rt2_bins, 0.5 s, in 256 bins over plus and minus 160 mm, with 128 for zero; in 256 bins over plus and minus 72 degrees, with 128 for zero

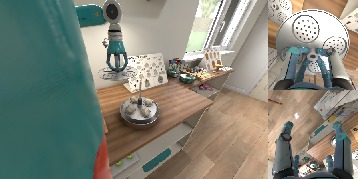R 412 -73 505, 0 0 -100, 0 100 0, 126, tips 0 -73 123, 72 0 123, 0 72 123, -72 0 123. L 270 496 277, 0 1 -100, 45 89 0, 21, tips 0 18 123, 20 0 121, 0 -17 123, -16 0 122. Base. Head 60 32. Camera 121 78 427, 42 74 -53, 87 -50 0

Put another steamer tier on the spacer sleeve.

0 128 128 128 128 128 128 0 128 128 128 128 128 128 128 128 128 128 128 128 174 79 127 128 128 94 241 128 128 128 128 128 128 128 128 128 128 128 128 128 128 128 128 128
